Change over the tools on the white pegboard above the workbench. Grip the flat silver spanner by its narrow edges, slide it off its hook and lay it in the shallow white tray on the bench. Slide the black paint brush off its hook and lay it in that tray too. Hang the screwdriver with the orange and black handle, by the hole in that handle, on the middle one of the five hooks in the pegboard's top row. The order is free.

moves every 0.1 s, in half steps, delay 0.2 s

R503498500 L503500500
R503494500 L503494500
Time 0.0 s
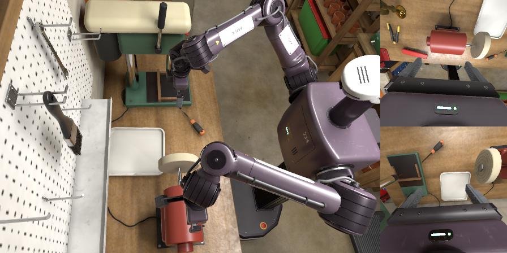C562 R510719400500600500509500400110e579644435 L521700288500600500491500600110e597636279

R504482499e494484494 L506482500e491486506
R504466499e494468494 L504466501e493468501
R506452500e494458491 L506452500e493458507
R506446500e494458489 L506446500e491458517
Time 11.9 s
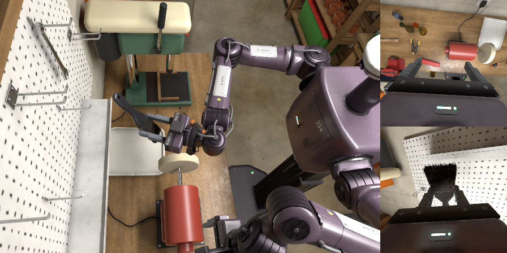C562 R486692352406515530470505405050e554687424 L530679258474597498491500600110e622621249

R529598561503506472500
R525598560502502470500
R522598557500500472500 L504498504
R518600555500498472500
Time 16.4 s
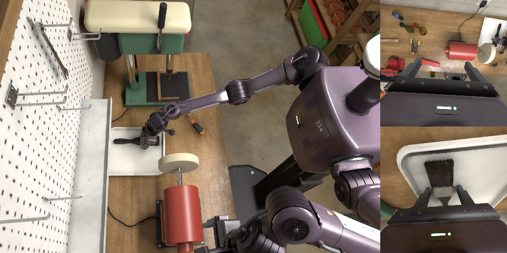C562 R475810389469595499504500400066e575729413 L530679258474597498491500600110e622621249

R503456503
R504436504506494500500
R506424500513488502500
R507426499520482500500
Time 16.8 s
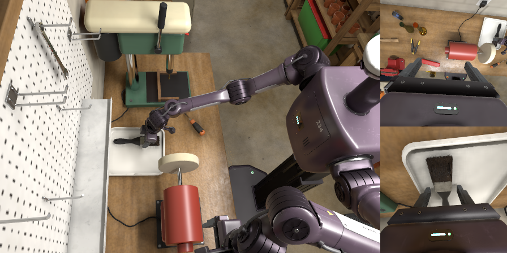C562 R476799389469595501507503400066e577731415 L529679258475597498491500600110e622621249

R507438499525478500497
R504442499528476500500
R506444497527476499500
R506440500527476499500
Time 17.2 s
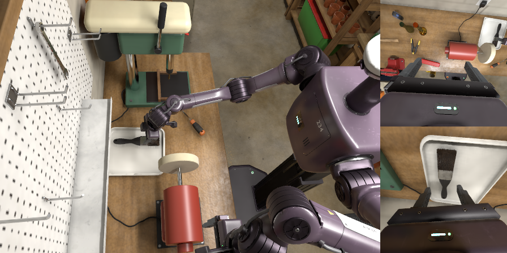C562 R477787388467594512521520404066e576730417 L530679258474597498491500600110e622621249

R506440500527474499500
R506438497527474499500
R504436496524474499500
R504436496524474499500
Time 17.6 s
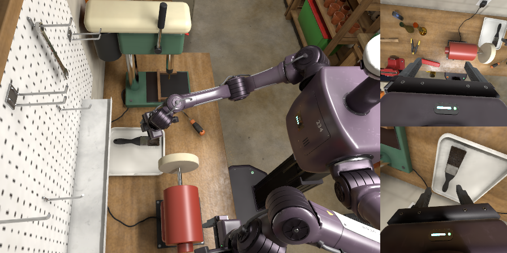C562 R477774387464590524539538416063e574727417 L529679258474597498491500600110e622621249

R501434496524472499497
R501432496523472500500
R501436496521474502500
R501460499514484500500e482480493
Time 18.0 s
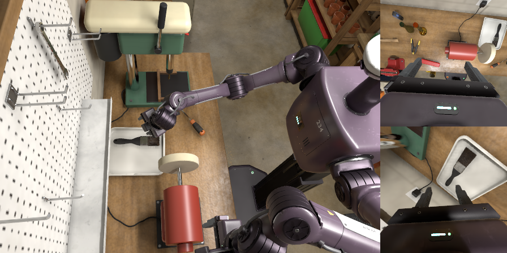C562 R477760386458585532555552435060e571725417 L530679258474597498491500600110e622621249

R501486501e482480490
R503496503e485484493
R501476499507490502500e487484493
R501448496516478502497e485482490
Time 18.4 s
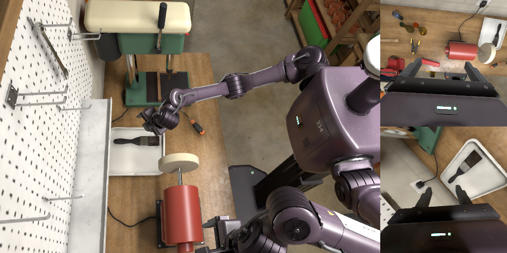C562 R477754385456583534560556442060e569722415 L530679258474597498491500600110e622622249

R501454496514482500500e487482490
R503480500
hold
hold
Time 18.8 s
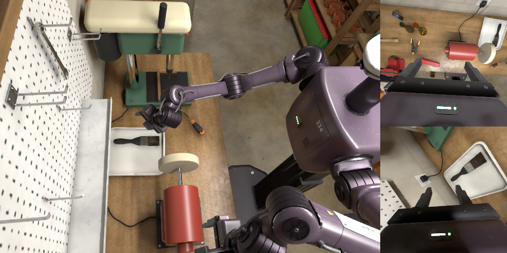C562 R477747384451580536565561454057e568720414 L530679258474597498491500600110e622621249

hold
R503498503
hold
hold
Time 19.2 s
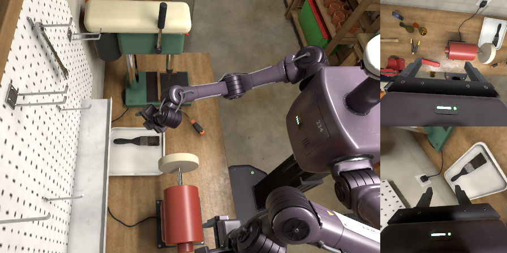C562 R476747384452580536565560454057e567720414 L529679258474597498491500600110e622621249

hold
hold
R504500501
R506500503
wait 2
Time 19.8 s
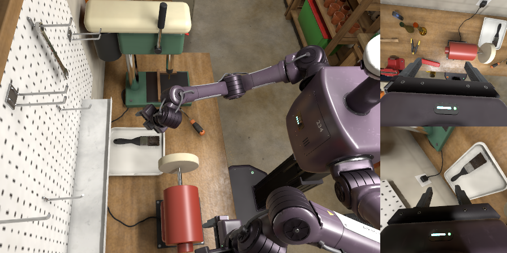C562 R477747384451580536565560454057e568721414 L529679258474597498491500600110e622621249

R501486496497496506488
R499472487494490511500
R497456477491484517500
R495444469490480521500
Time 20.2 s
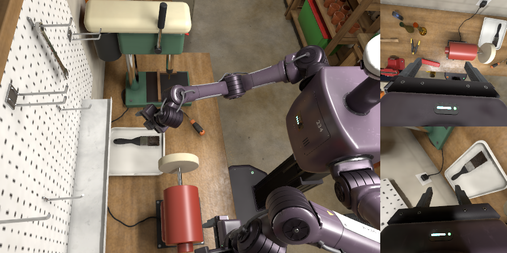C562 R476744383447578533564562455057e568721415 L529679258474597498491500600110e622621249

R492436466490478524500
R492434466491476525500
R493432467495474524500
R493428467500470523500
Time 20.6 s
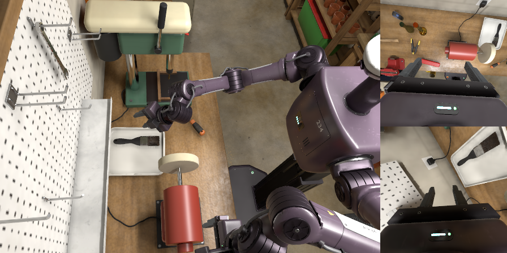C562 R474729374428567516559572462045e567718423 L530679258474597498491500600110e622621249

R493428473505470517500
R493430479513470510500
R493436487521472502500e475460488
R494444497527476496500
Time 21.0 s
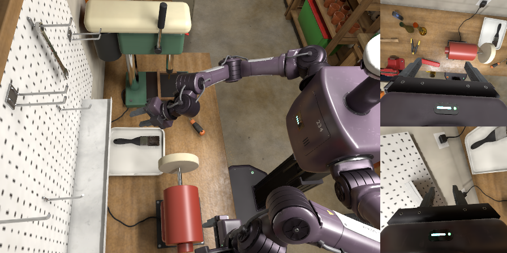C562 R472716368419559503557579478045e564711429 L530679259474597498491500600110e622621249

R494448500527478496500
R494448500527478499500
R494444503527476502500
R494444503528476506500
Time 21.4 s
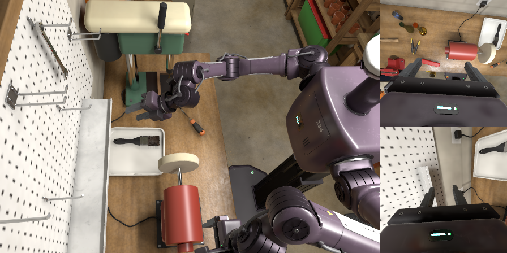C562 R470705367420560501560580505045e559703424 L529679258474597498491500600110e622621249

R494444503528478509500
R493444501527480510500
R493446501527480513500
R493446501527480513500
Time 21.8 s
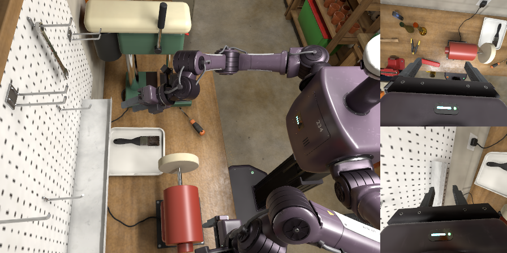C562 R468692367417555499552579532045e556694425 L530679258474597498491500600110e622621249

R493446501527482516500
R492446500527482519500
R492448500525484520500
R493448501525486520500
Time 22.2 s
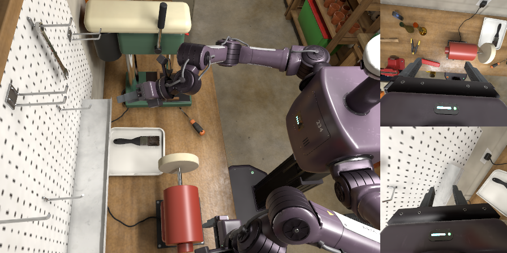C562 R465681367411545498537575555045e556686430 L529679258474597498491500600110e622621249

R494450500527486522500
R493450498525488523500
R492450500524488524500
R492452500525490526500
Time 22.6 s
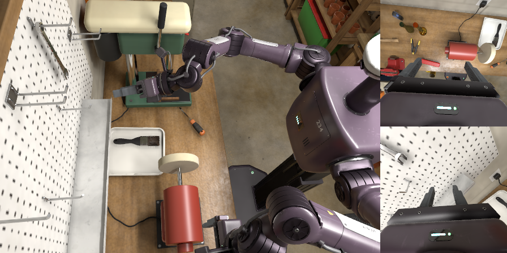C562 R463670366405531496519567572045e557679436 L530679258474597498491500600110e622621249

R493452498527492524500
R493452498527494524500
R493452498525494526500
R494452497524494527500
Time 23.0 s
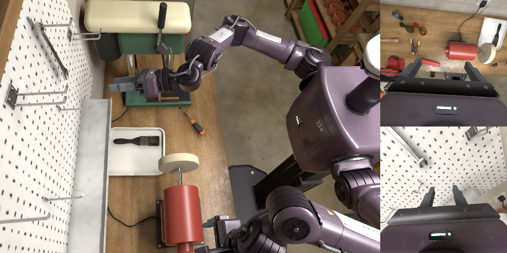C562 R460660365401514495503553585045e559671442 L530679259474597498491500600110e622621249

R493452498524498527500
R493454498524500527500
R493456498524500527500
R492456497525500529500
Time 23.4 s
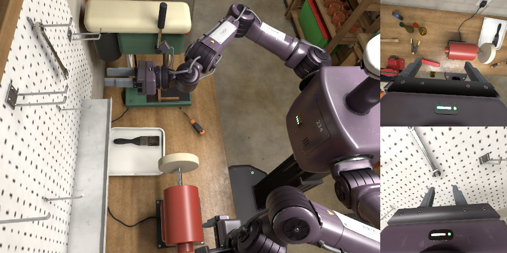C562 R457649364401492493491533594045e561661444 L530679259474597498491500600110e622621249

R493454496525502529500
R493454496524504527500
R493458496522504526500
R494462497521504524500
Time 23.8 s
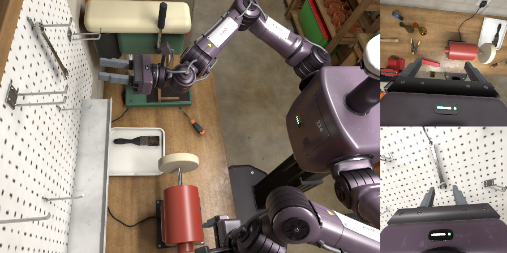C562 R455640363403476492488515598045e562652441 L529679258474597498491500600110e622621249

R497470500515504519500
R500478500510504513500
hold
hold
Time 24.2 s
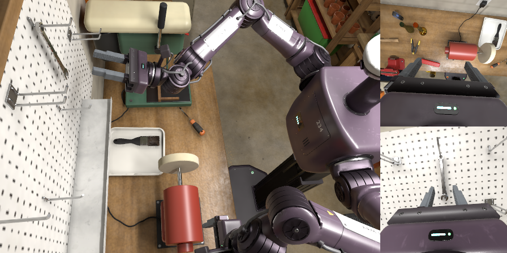C562 R454634362407463491490501600045e563646437 L529679258474597498491500600110e622621249

hold
hold
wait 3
R484492501
R466486500
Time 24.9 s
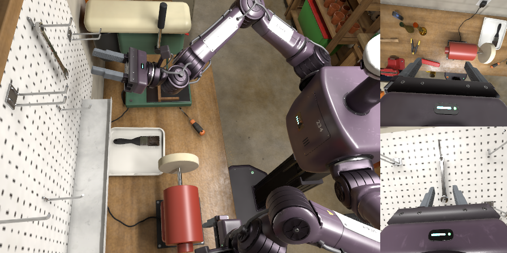C562 R454634362408463491491500600045e563646436 L530679258474597498491500600110e622621249

R452482497
R445480495
R448480495
R458480497
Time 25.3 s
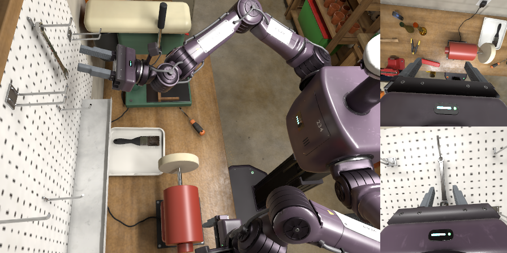C562 R443630361408463492491500600045e559648429 L529679258474597497491500600110e622621249

R467482498
R476484501
R490492504
R501496504
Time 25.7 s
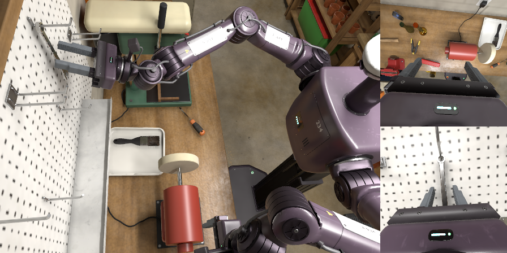C562 R434627360408463491491500600045e557650421 L529679258474597498491500600110e622621249

R504498504
R504498504500500500460
R504498504500500500460
R506498503500500500460
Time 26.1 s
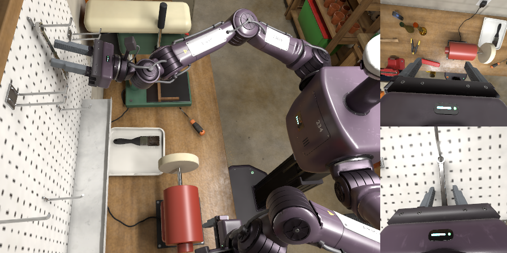C562 R433626360408463491491500600045e557650420 L530679258474597498491500600110e622621249

hold
R504498504500500500462
hold
hold
hold
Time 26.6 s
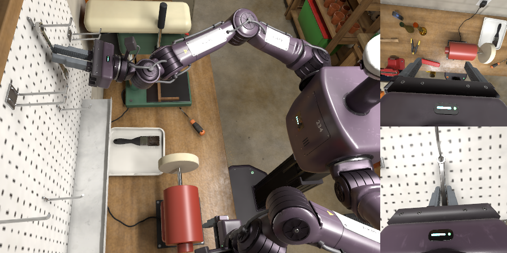C562 R434626360408463491491500600013e557650420 L530679258474597498491500600110e622621249

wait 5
R516494504500500497500
R530490505500500494500
R541490508500500489500
R545492509502500484500e514482531
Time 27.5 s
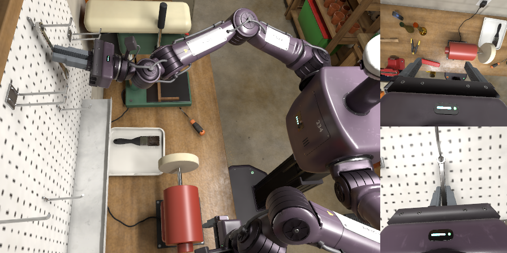C562 R435626360407464491491500600012e558649423 L529679258475597498491500600110e622621249

R548492509502500484500
R547494508502500482500
R541496505503500477500
R538492505502500473500
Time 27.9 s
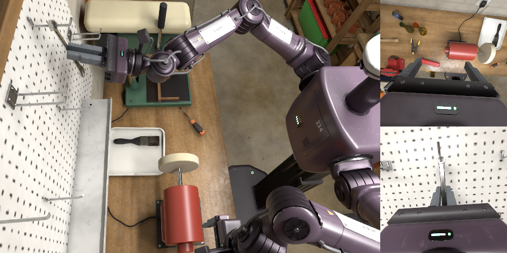C562 R445625361404475491491500600012e562645432 L530679259474597498491500600110e622621249

R540488506502500467500
R541486508503502463500
R537484506503502466500
R532482505503500472500
